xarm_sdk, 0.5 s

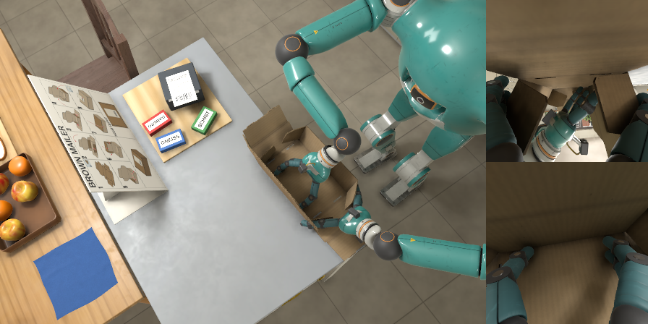R 607 -4 801, 70 -8 -71, -6 -100 4, 109, tips 0 -61 146, 12 62 147, -12 68 145. L 540 91 802, 8 -83 -55, 99 3 11, 126, tips 0 103 125, 12 -89 137, -12 -91 136. Base. Camera 850 293 2018, -13 -34 -93, -84 54 -8
right.set_servo_cartesian([606.7, -4.4, 800.6, 176.5, -44.4, -1.2])
right.set_gripper_position(733)
right.move_thumb(0.0, -61.1, 145.9)
right.move_index(11.5, 62.0, 147.0)
right.move_middle(-11.5, 67.6, 144.8)
left.set_servo_cartesian([539.7, 91.1, 802.2, 169.2, 56.1, 82.5])
left.set_gripper_position(850)
left.move_thumb(0.0, 103.0, 125.0)
left.move_index(11.5, -89.1, 137.0)
left.move_middle(-11.5, -91.0, 135.9)
base.move(0.0, 0.0, 0.0)

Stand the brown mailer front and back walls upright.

right.set_servo_cartesian([605.4, -5.6, 784.7, 176.1, -42.9, -1.5])
right.set_gripper_position(727)
right.move_thumb(0.0, -62.8, 146.1)
right.move_index(11.5, 61.5, 147.0)
right.move_middle(-11.5, 61.7, 146.9)
left.set_servo_cartesian([546.6, 89.7, 809.5, 174.9, 58.7, 86.7])
left.move_thumb(0.0, 94.5, 131.2)
left.move_index(11.5, -77.3, 143.5)
left.move_middle(-11.5, -88.2, 138.0)
base.move(0.0, -0.2, 0.0)
